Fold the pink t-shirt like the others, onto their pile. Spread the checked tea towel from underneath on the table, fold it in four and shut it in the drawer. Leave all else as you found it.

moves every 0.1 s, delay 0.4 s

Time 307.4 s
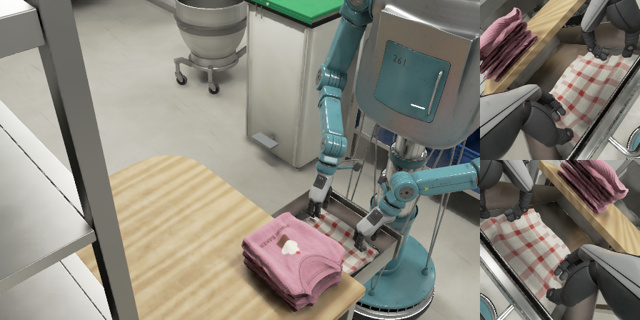C538 R566775541515598513438520424029t515525624i521568626m504569625e578703624 L597774507515598513586481548028t515475624i521432625m504432625e680701513

R499479499498500503500e495499505 L499479499498500502500
R499480499498500502500 L499481499498500502500
R499483499498500502500 L499483499498500502500
R499486499 L499485500498500502500
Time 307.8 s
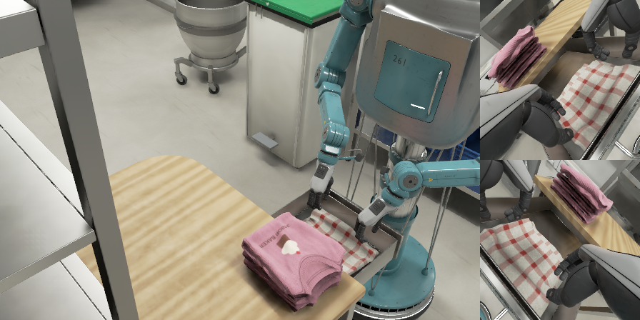C538 R565765541512599510438515423029t515525624i521569626m504569625e577702627 L596764506511599510586485548028t515475624i521432625m504432625e683701511

R500492500 L499492500
hold
R500500500 L500500500
hold
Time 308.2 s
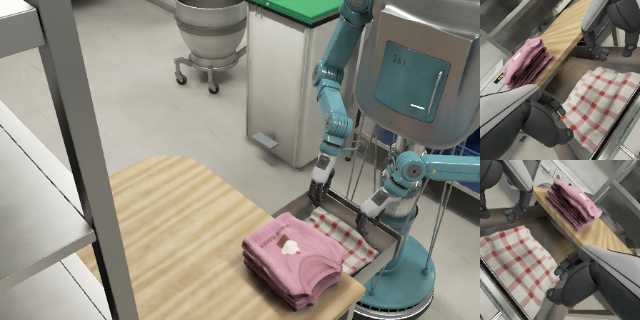C538 R565757540508599507437511423029t515525624i521569626m504569625e575702629 L596756506508599507587489548028t515475624i521432625m504432625e686700510

hold
R500506495500500501500 L504493496499500501500t500506500i500494500m500494500
R499512490 L508486493498499503500t500512500i500489500m500488500
R499516486500500501500 L512482490497498504500t500515500i500485500m500485500
R499517485499500501500 L514481489497498504500
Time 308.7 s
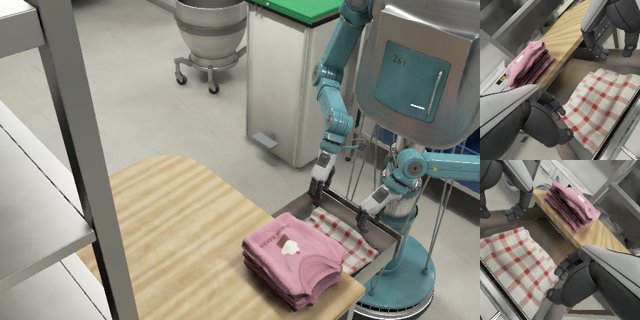C538 R565755540508599507437511423029t515525624i521569626m504569625e575702629 L595755506508599507587490548028t515475624i521432625m504432625e686700510

R499518487499500501500 L515479487496498504500
R499519488500501502500 L517479485496497505500t500503500e523490491
R499519491 L519479484496498505500
R500518494 L520479483496499505500
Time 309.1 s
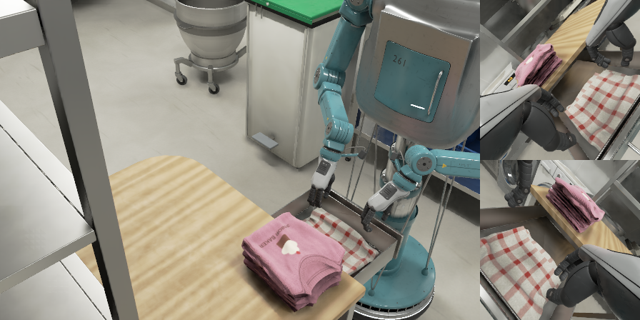C538 R564760536507599507437510423029t515525624i521569626m504569625e576702625 L599749503503600503586495550052t515486624i521419625m504419625e691699509

R500518496499500500500 L521480483497500505500
R500518496 L521480481497500505500
R499517496499500501500 L522481480497500505500
R500515497 L522482480497500505500
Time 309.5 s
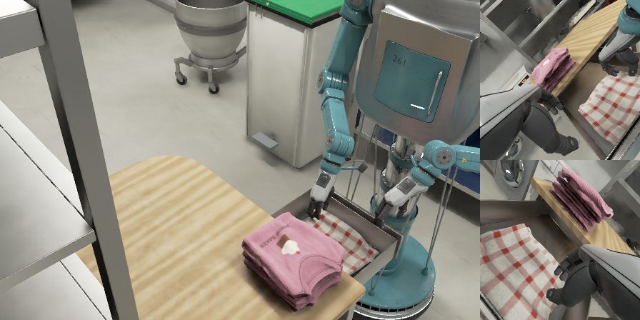C538 R564769531505600507436509423029t515525624i521569626m504569625e578703619 L606740496496600498585505553060t515491624i521416625m504416625e701695506

R500514499 L522484480497499505500
R500513499 L522485480497499505500
R500512498 L521487481497500505500
R500510499 L519489482497500504500e521470491
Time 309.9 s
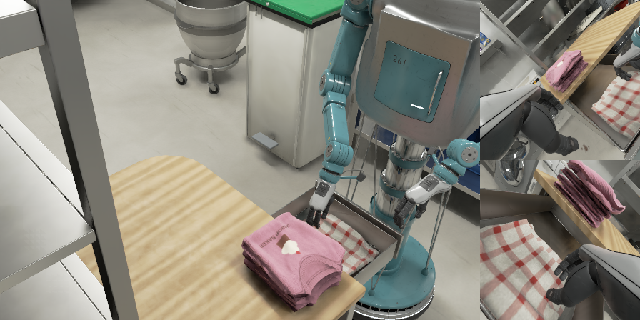C538 R564776529505600506436508423029t515525624i521569626m504569625e580703615 L615731488488599493584514552060t515491624i521416625m504416625e713687501

R499508499499500501500 L517491484497500503500
R499506500 L514492487498500503500
R500504500 L508496493
L503499497
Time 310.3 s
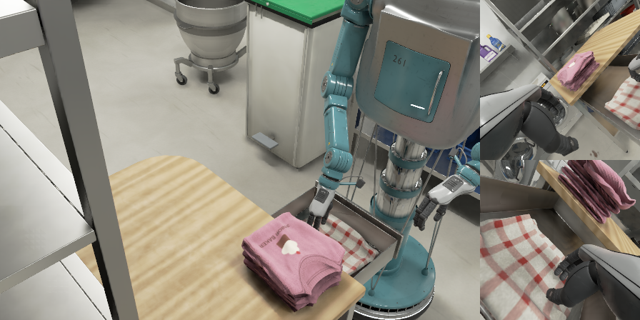C538 R564782529505600506436508423029t515525624i521569626m504569625e581703612 L624725479481598489583522552060t515491624i521416625m504416625e725675497

hold
hold
hold
hold
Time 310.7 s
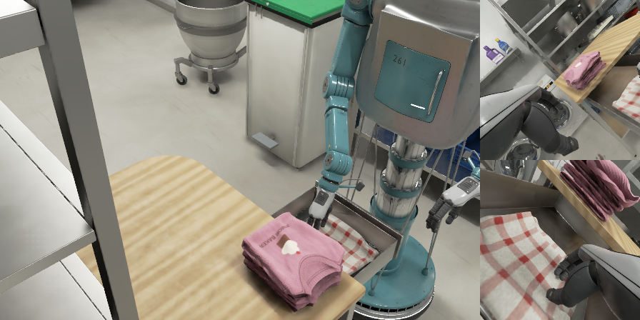C538 R564784529504600505436506423029t515525624i521569626m504569625e582703611 L629723475478597487582526551060t515491624i521416625m504416625e731665495

R500501500
hold
R500501500
R499502499
R498502498
R498502496
R498501495
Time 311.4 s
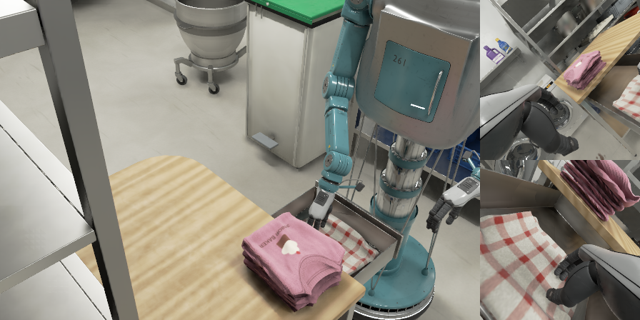C538 R564784529504600505436506423029t515525624i521569626m504569625e582703611 L629723475478597487582526551060t515491624i521416625m504416625e731665495

R497501495
R497501496
R497502496
R497502496
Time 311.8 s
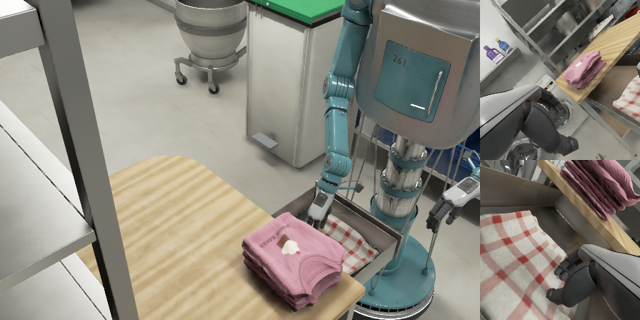C538 R563785528504600505436506423029t515525624i521569626m504569625e581702609 L629723475478597487582526551060t515491624i521416625m504416625e731665495

R497502496
R497502496
R498501497
hold
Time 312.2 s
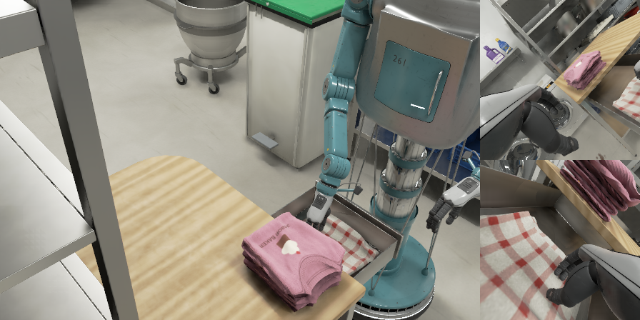C538 R562785526504600505436506423028t515525624i521568626m504568625e581702607 L629723475478597487582526551060t515491624i521416625m504416625e731665495

R499501500
hold
Ri500503500
R500499500m500502501
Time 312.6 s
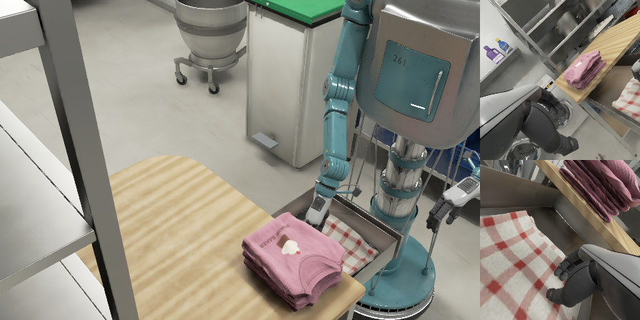C538 R561786524504600505436506423027t515525624i521567625m504567625e581701604 L629723475478597487582526551060t515491624i521416625m504416625e731665495

R500493501
R499486502
R499480503500500499500i500499500m500500499
R500477504
R501475505500499499500
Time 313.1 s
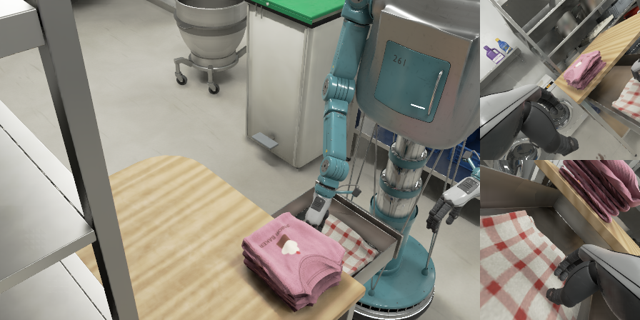C538 R560785524504600505436506423028t515525624i521568625m504568625e580701604 L629723475478597487582526551060t515491624i521416625m504416625e731665495

R501472506500498500500t500497500i500503500m500503500
R503470508500497500500t500494500i500506500m500506500
R505469511500496500500
R506469514500495500500
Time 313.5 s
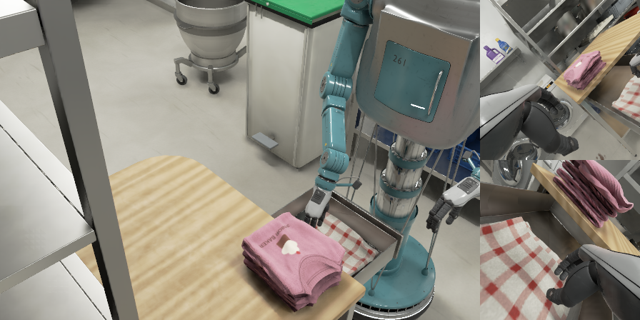C538 R560778525504600505436507423029t515525624i521569625m504569625e579702610 L629723475478597487582526551060t515491624i521416625m504416625e731665495

R508471517500495500500e491498523
R509476519499495501500
R510482521499495501500t500497500i500502500m500502500
R511485526499494501500t500492500i500508500m500508500
